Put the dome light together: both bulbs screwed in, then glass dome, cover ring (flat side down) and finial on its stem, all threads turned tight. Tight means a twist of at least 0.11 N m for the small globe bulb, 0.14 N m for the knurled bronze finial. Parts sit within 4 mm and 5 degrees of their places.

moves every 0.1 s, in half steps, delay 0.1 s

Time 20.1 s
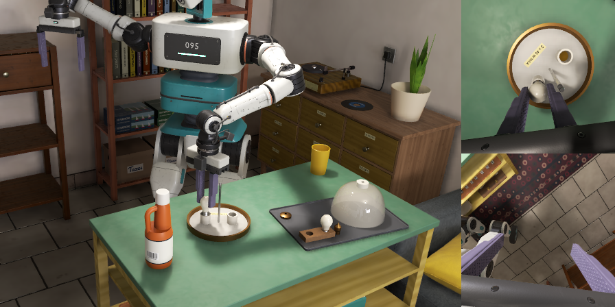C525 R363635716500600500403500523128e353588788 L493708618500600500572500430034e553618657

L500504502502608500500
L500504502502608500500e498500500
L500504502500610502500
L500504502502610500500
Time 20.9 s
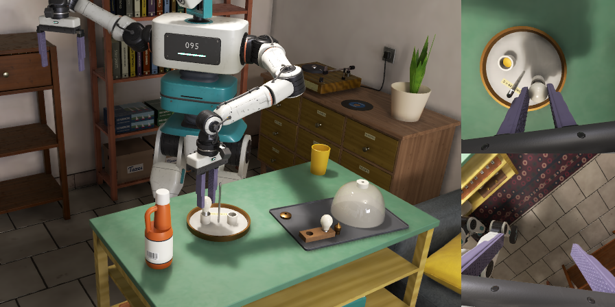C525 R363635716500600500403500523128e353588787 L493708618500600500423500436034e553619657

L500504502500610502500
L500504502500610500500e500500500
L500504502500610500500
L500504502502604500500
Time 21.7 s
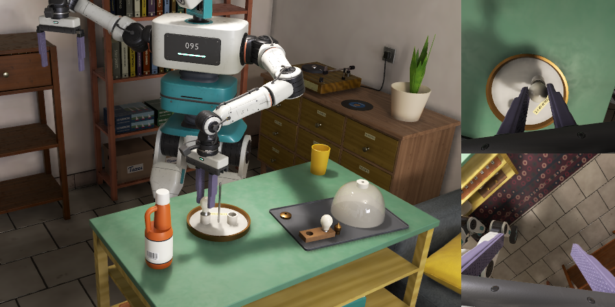C525 R363635716500600500403500523128e353588787 L493709618500600500426500567034e553621657

L502504502502500500500
hold
L500504502500500500510
L502502502500500500506
L502500502
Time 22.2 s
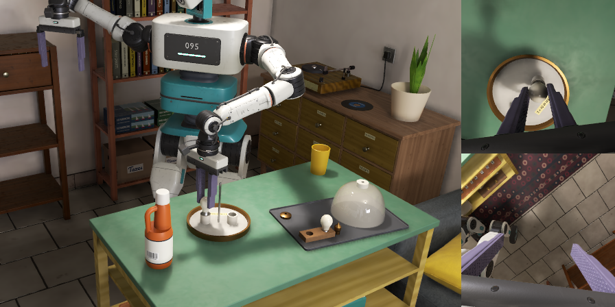C525 R363635716500600500403500523128e353588787 L493709618500600499428501570034e554621657

hold
L500500500500490500500e500494500
L500498500500454500500e500492500
L498498500500416500500
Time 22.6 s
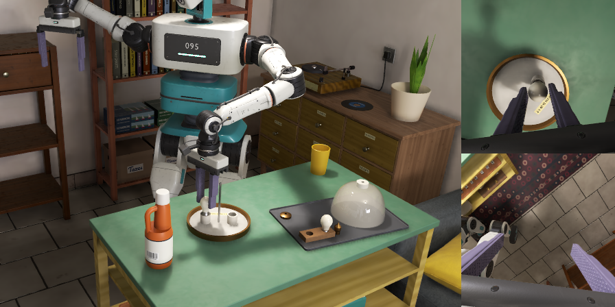C525 R363635716500600500403500523128e353588787 L493709618500600500426500568040e554620657

L498498498500398500500
L500500500500394500500e500498500
L500500500500392500500
L500500500500394500500e500496500
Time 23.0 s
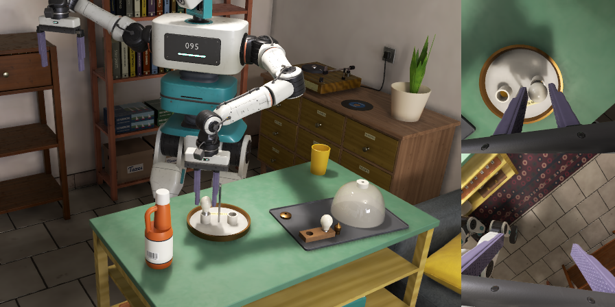C525 R363635716500600500403500523128e353588787 L493709618500600500400500503040e554620657

L500500500500394500500
L500500500500394500500e500494500
L500500500500394500500
L500500500500394500500
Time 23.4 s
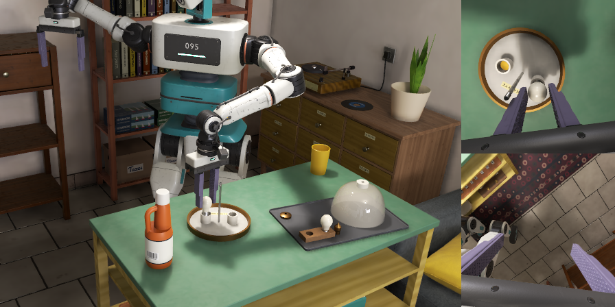C525 R363635716500600500403500523128e353588787 L493709618500600500430500429040e554619657

L500502500500394500500e500500500
L502500500500394500500
L500500500502394500500e498492500
L500500500502394500500
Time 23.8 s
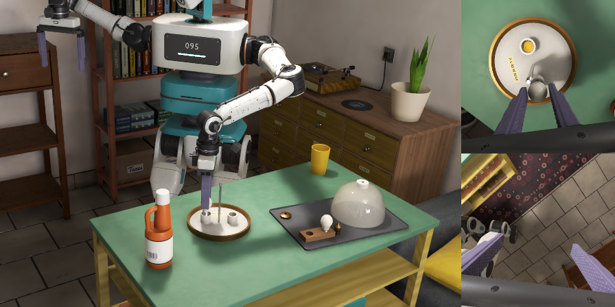C525 R363635716500600500403500523128e353588787 L493709618500600499503499400040e554619657

L498500500500394498500
L500500502500394498500
L500500500500394500500e500494500
L500500500500394500500
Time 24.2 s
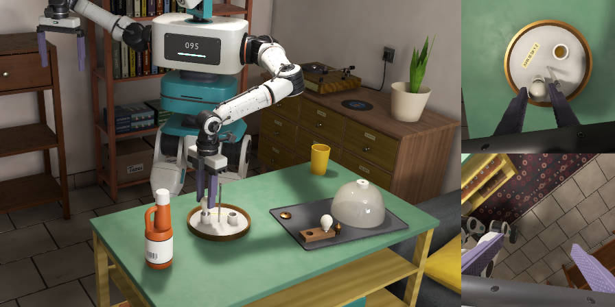C525 R363635716500600500403500523128e353588787 L493709618500600500575500434040e553619657

L500500500500394500500
L500500500500394500500e500494500
L500500500500394500500
L500498500500394500500
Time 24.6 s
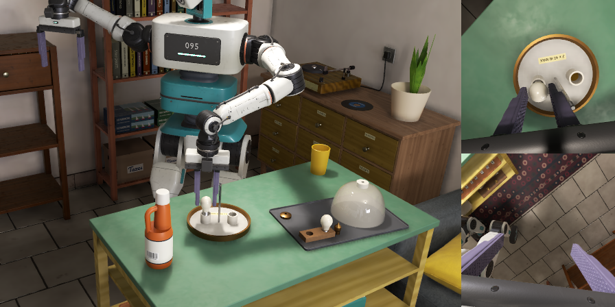C525 R363635716500600500403500523128e353588787 L493709618500600500600500509040e553618657

L500500500500394500500e500496500
L500500500500394500500
L500500500500394500500
L500502500500394500500e498492498
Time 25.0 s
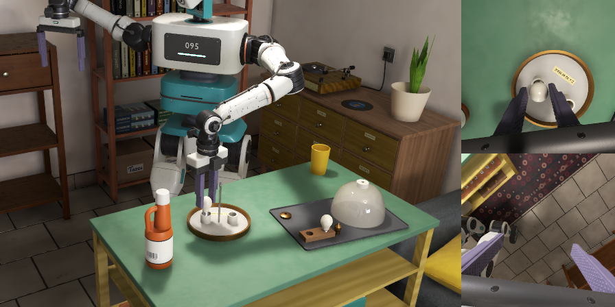C525 R363635716500600500403500523128e353588787 L493708618500600500562500579040e553617657

L500500500500394500500
L500498500500402500500
L500500500500440500500
L500502500500480500500
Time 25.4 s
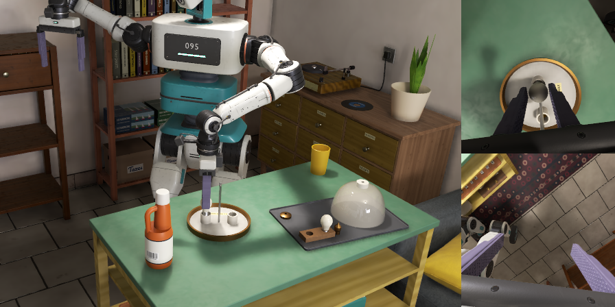C525 R363635716500600500403500523128e353588787 L493708618500600500488500599040e552616657

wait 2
L500500500500500500489
hold
L500498500
hold
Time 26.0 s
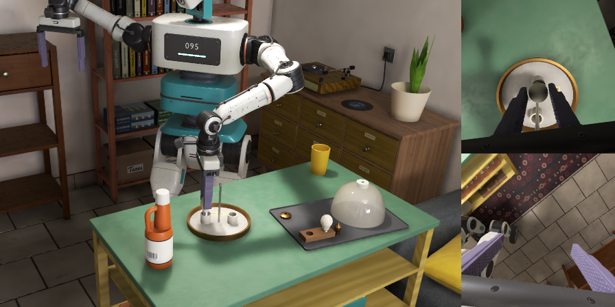C525 R363635716500600500403500523128e353588787 L493709618500600500479500598040e552616657

hold
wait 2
L500500500500500500494
L500500500500508500500
L500502500500548500500
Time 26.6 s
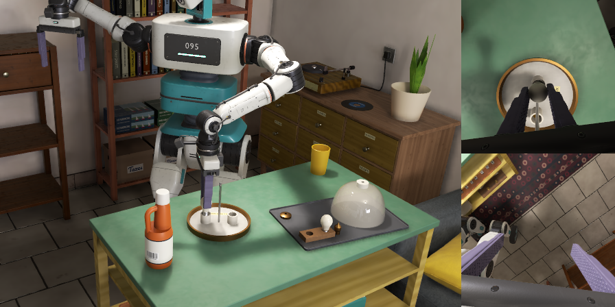C525 R363635716500600500403500523128e353588787 L493709618500600500479500598034e552616657

L500502500500588500500e500502500
L500504498500604502500
L500504498500604500500
L500504498500578500500e500504500
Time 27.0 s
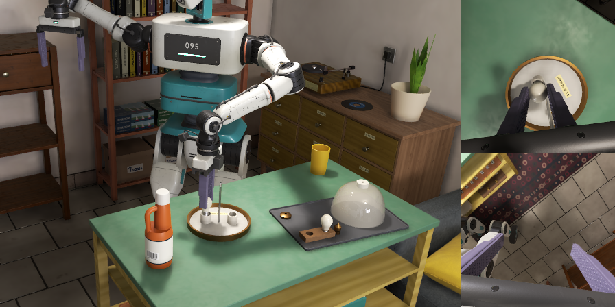C525 R363635716500600500403500523128e353588787 L493709618500600500543500590034e553617657

L500504500500550500500
L500504500500538500500
L500504500500536500500
L500504500500536500500
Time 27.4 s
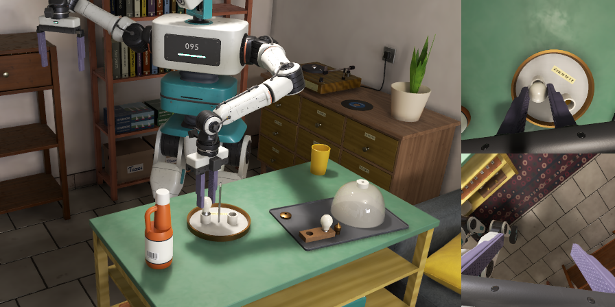C525 R363635716500600500403500523128e353589787 L493709618500600500575500566034e553618657

L500504500500542500500e498496500
L500504500500568500500
L500504500500594502500
L500504498500606502500
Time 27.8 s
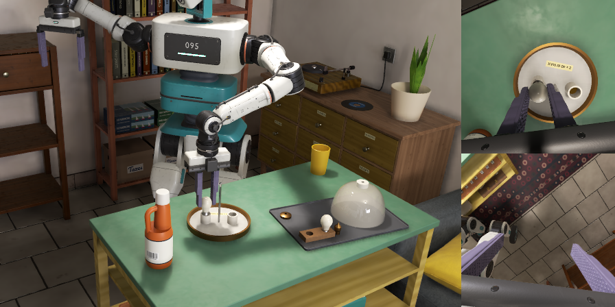C525 R363635716500600500403500523128e353588787 L493709618500600500596500527034e553617657

L498504498500604500500e498502500
L498504500500578500500
L498504500500550502500
L500504500500538502500
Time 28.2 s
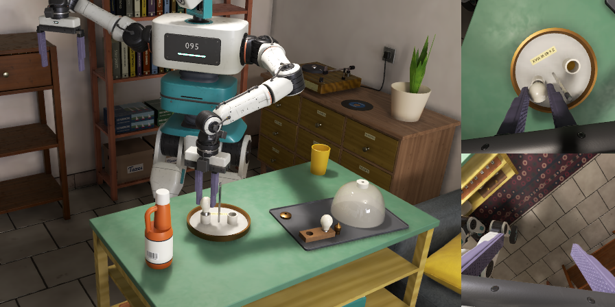C525 R363635716500600500403500523128e353588787 L493709618500600500592499462034e553618657

L498504500500536500500
L498504500500536500500
L498504500500542502500
L500504500500566502500e498498498
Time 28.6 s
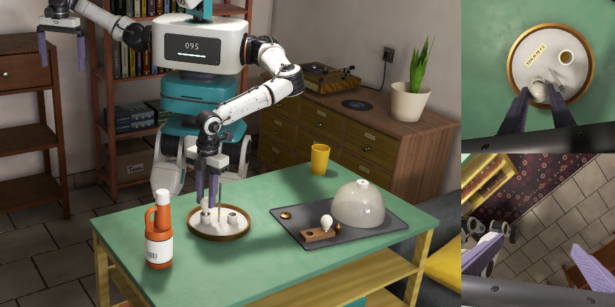C525 R363635716500600500403500523128e353588787 L493709618501600500578499437034e553619657

L500504500500588500500
L498504500500576500500
L498504500502552502500
L498504500502538502500
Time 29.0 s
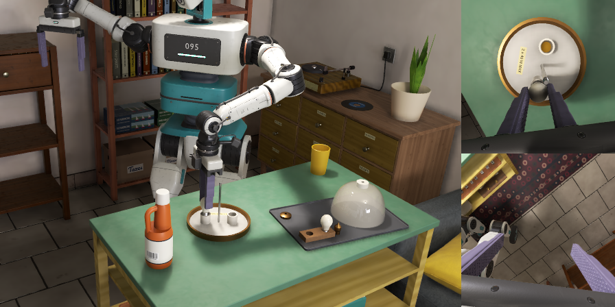C525 R363635716500600500403500523128e353589787 L493709618500600500533500406034e553619657

L500504500500536500500
L500504500502536500500
L500504500502540500500e502498502
L500504502502566500500
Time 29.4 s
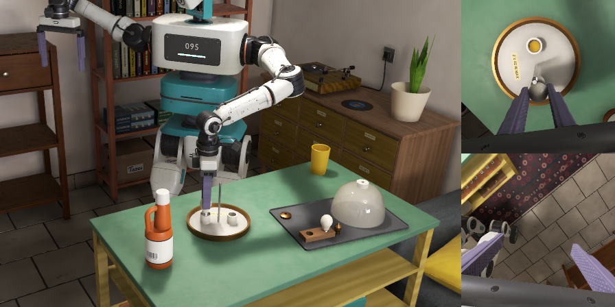C525 R363635716500600500403500523128e353589787 L493709618500600500505500400034e553620657

L500504502502594500500
L500504502502606500500e500504500
L500504502502604500500
L500504502502578500500
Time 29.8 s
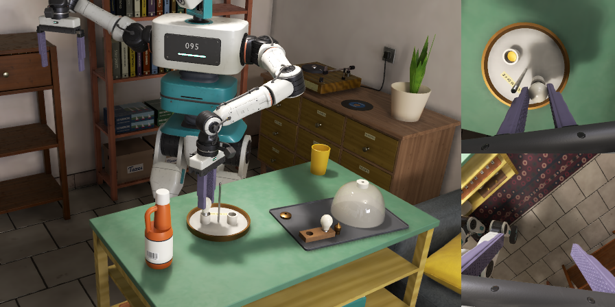C525 R363635716500600500403500523128e353588787 L493709618500600499439500420034e553620657

L500504502502550500500e498500500
L500504502502540500500
L500504502500538500500
L500504502500536500500
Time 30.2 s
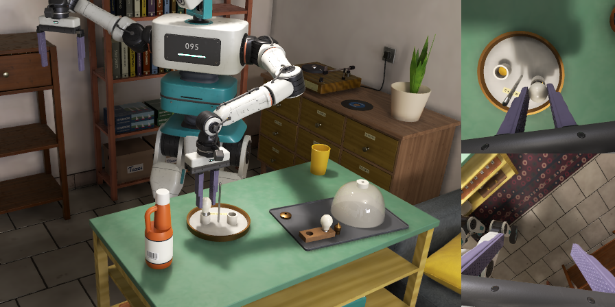C525 R363635716500600500403500523128e353589787 L493709618500600500413500451034e553620657

L500504502502540500500
L500504502502566500500e498500500
L500504502500588500500
L502504502500576500500
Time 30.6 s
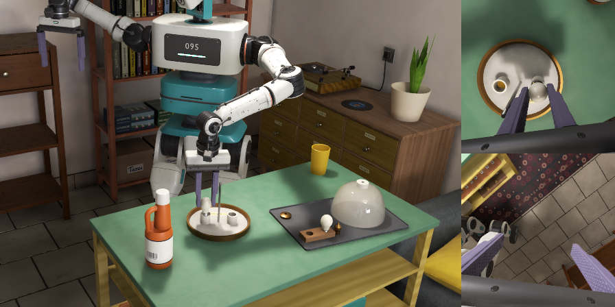C525 R363635716500600500403500523128e353589787 L493709618500600500400500492034e553620657

L502504502502552500500
L502504502502538500500
L502504502500536500500e500496500
L502504502500536500500
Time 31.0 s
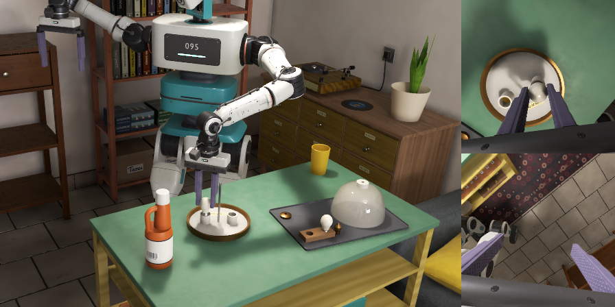C525 R363635716500600500403500523128e353589787 L493709618500600500405500532034e554621657

L502504502500538500500
L502504502500548500500
L502504502500554500500
L502504502500534500500
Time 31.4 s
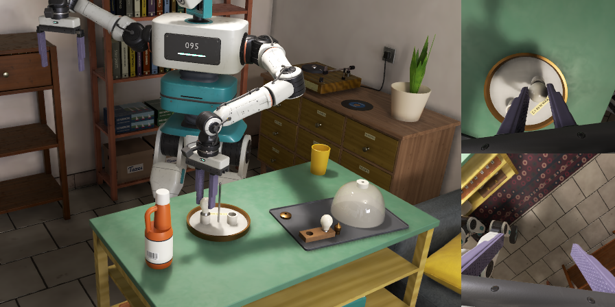C525 R363635716500600500403500523128e353588787 L493709618500600500421500562034e554621657

hold
L502504502500502498500
hold
hold
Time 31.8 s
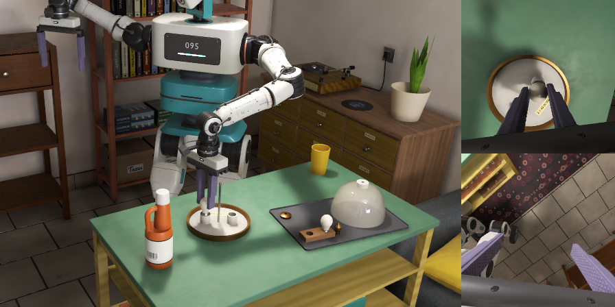C525 R363635716500600500403500523128e353588787 L493709618500600500429500570034e554621657

L502502502500498500510
L502500502500498500506
hold
L500498500500492500500
L500498500500454500500e496496498
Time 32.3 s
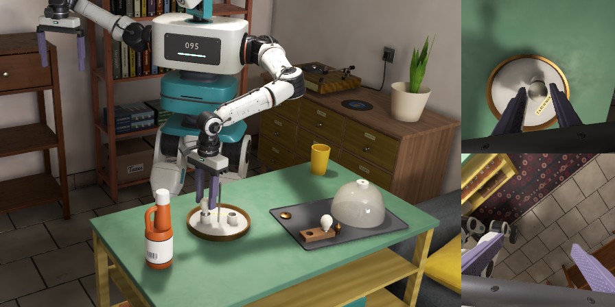C525 R363635716500600500403500523128e353588787 L493709618500600500428500570044e554621657

L500500500500414500500
L500500500500398500500e494496497
L500498498502394500500
L500500500500394500500
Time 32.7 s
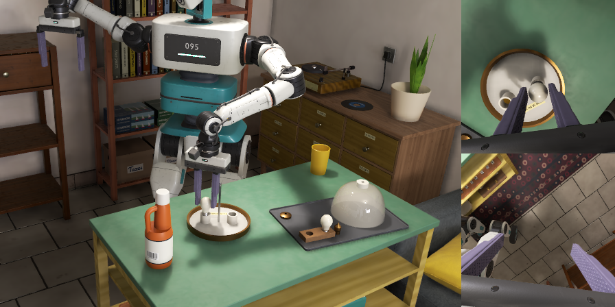C525 R363635716500600500403500523128e353588787 L493709618500600500403500523040e554620657

L500502500500394498500e498498500
L500500500500394500500
L500498500500394500500
L502500500500394500500e500492500
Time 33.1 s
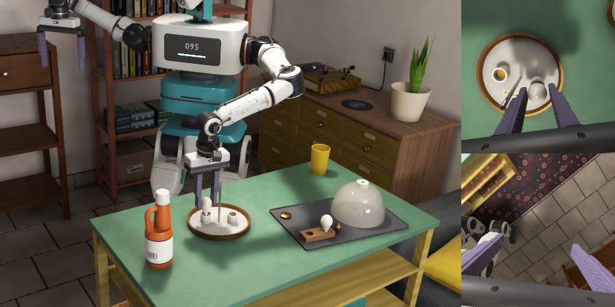C525 R363635716500600500403500523128e353589787 L493709618500600500417500445040e554620657

L500500500500394500500
L498500500500394500500
L500502500502394500500
L502500500500394498500e498494500
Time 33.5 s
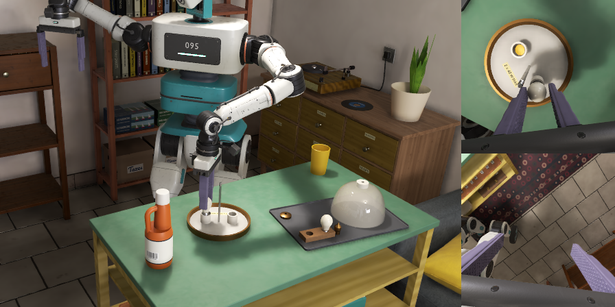C525 R363635716500600500403500523128e353588787 L493709618500600500483500401040e554619657

L500500500500394498500
L498498500500394500500
L500500500500394500500e500496500
L502500500500394500500
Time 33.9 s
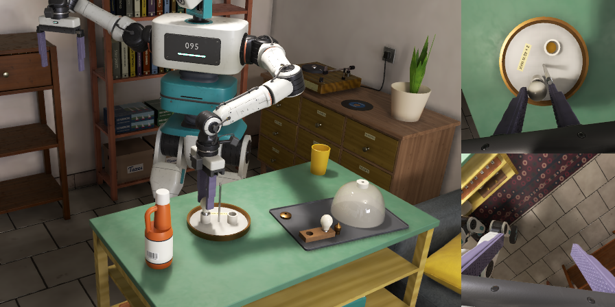C525 R363635716500600500403500523128e353588787 L493709618500600500560500420040e553619657

L500500502500394500500e500494500
L500500500500394500500
L498500500500394500500
L500500500500394500500e500498500
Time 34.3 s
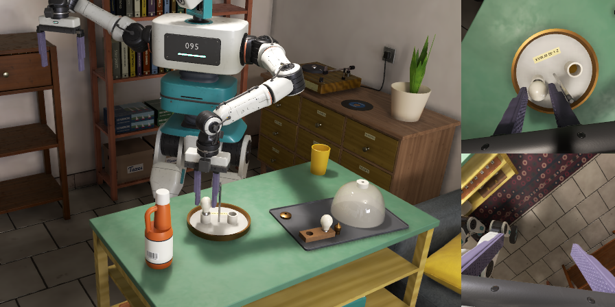C525 R363635716500600500403500523128e353588787 L493709618500600500599500488040e553618657

L500500500500394500500
L500500500500394500500e498490500
L500500500500394500500
L500500500500394500500
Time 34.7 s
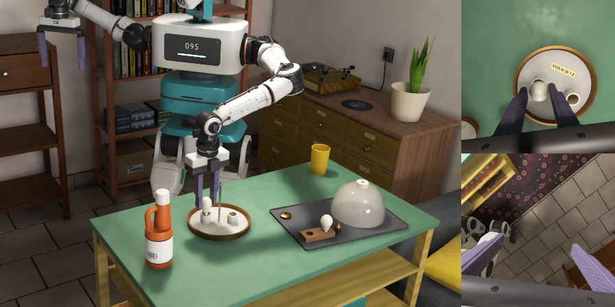C525 R363635716500600500403500523128e353588787 L493709618500600500577500564040e553617657

L498502502500394500500
L500500500500394500500e498492498
L500500500500402500500
L500498500500440500500
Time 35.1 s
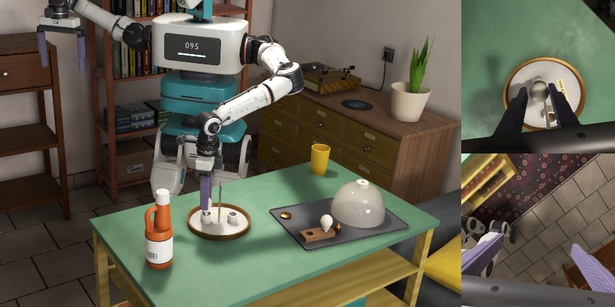C525 R363635716500600500403500523128e353589787 L493709618500600500506500600040e552617657

L500500500500480500500
hold
hold
L500500500500500500489
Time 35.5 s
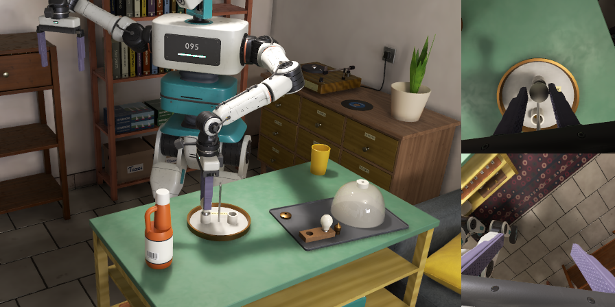C525 R363635716500600500403500523128e353589787 L493709618500600500479500598040e552616657

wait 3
L500500498
hold
L500500498498500500494
hold
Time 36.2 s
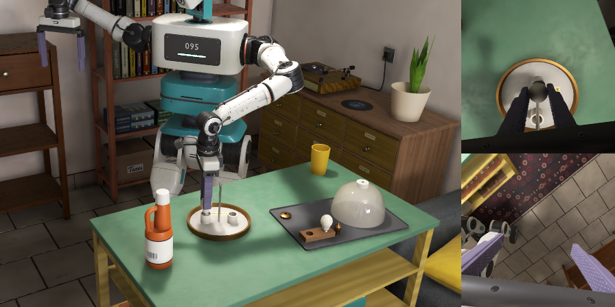C525 R363635716500600500403500523128e353589787 L493709618500600501479499598034e552616657

L500500498500508500500
L500502498500546500500
L500502498498588502500e504502500
L500504498500606502500
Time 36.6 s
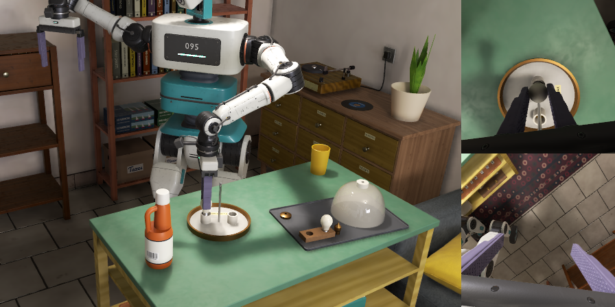C525 R363635716500600500403500523128e353589787 L493709618500600501494499600034e552617657

L500504498500608500500
L500504500498610500500e502504500
L500504500500610502500
L500504500500608502500e502500500
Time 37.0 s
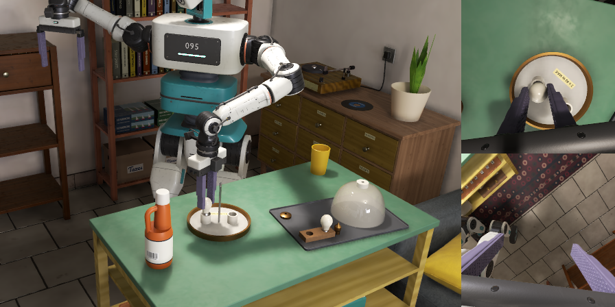C525 R363635716500600500403500523128e353589787 L493709618500600500569500572034e553618657

L500504500500608502500
L498504498500610502500
L498504498500610502500
L498504500500610502500e502502500
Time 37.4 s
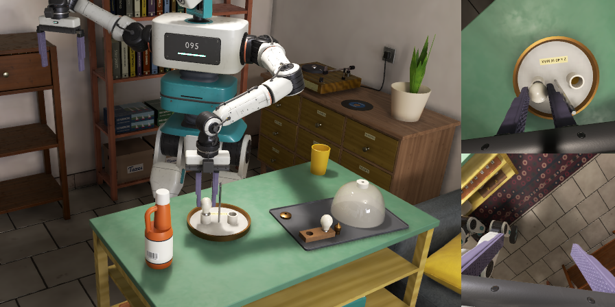C525 R363635716500600500403500523128e353588787 L493710618501600500600499497034e553619657

L498504500500610502500
L498504500500610502500
L498504500500608502500e502500500
L498504502502608502500
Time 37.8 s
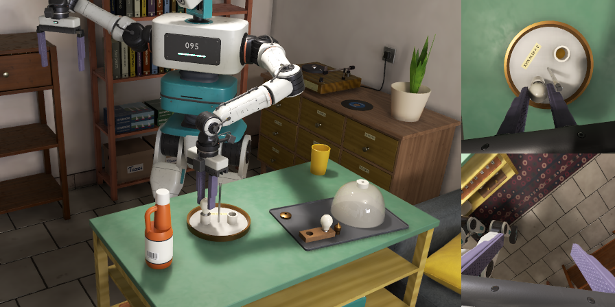C525 R363635716500600500403500523128e353588787 L493710618501600500564499424034e553619657

L498504502502610502500
L498504502502610502500
L498504502502610500500e498504500
L498504504502610500500
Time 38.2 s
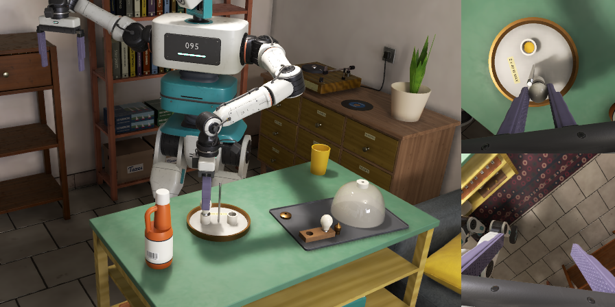C525 R363635716500600500403500523128e353588787 L493710618500600499487499401034e553620657

L498504504502610500500e498500500
L500504504502610500500
L500504504502608500500
L500504504502608500500e500502500
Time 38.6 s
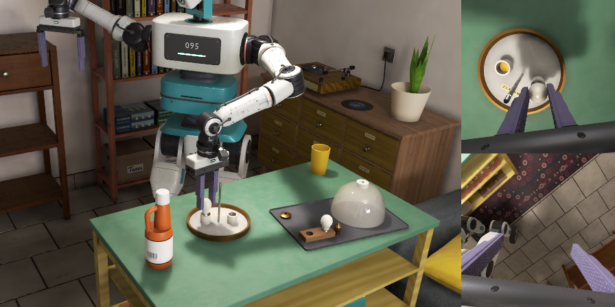C525 R363635716500600500403500523128e353588787 L493710617500600499417499444034e553620657

L500504504502610500500
L500504504502610498500
L500504504502606500500e498502500
L502504504500590500500
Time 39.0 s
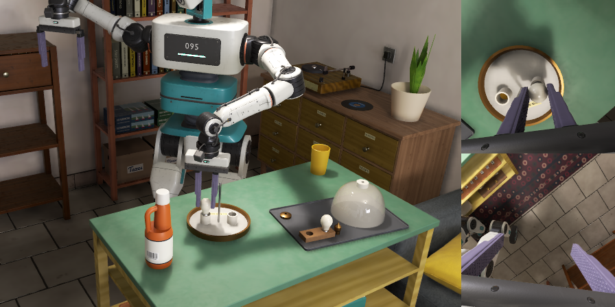C525 R363635716500600500403500523128e353589787 L493710617500600499403500524034e554621657

L502504504500570498500
L502504504502538498500
L502504504502512498500
hold
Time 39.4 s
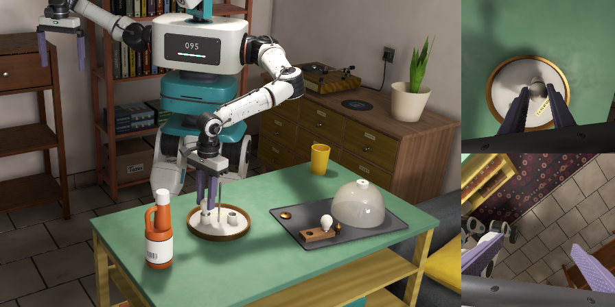C525 R363635716500600500403500523128e353588787 L493710618499600500428500569034e554621657

hold
L502502504500500498510
L502500504500500498506
hold
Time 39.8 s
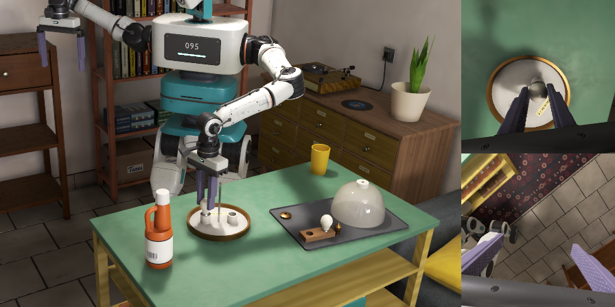C525 R363635716500600500403500523128e353588787 L493710618500600500429500570034e554621657

L502500502500492498500
L500500502500454498500
L500498500500414500500e496496498
L500498498500396500500
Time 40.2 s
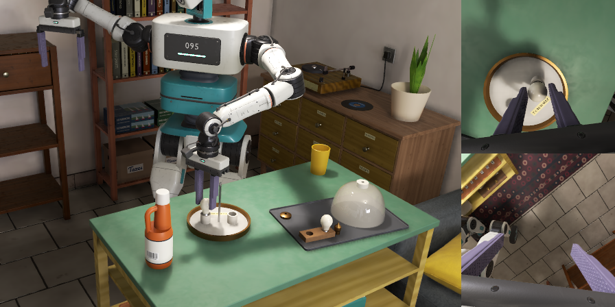C525 R363635716500600500403500523128e353588787 L493710618500600500414500551040e554621657

L500498498500394500500e500496500
L500500500500394500500
L500500500500394500500e500496500
L500502500500394500500
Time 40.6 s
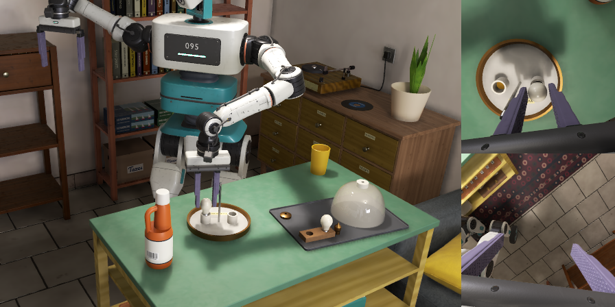C525 R363635716500600500403500523128e353589787 L493710618500600500404500472040e554620657

L500500500500394498500
L500500500500394498500e496494500
L500500500500394500500
L500500500500394500500
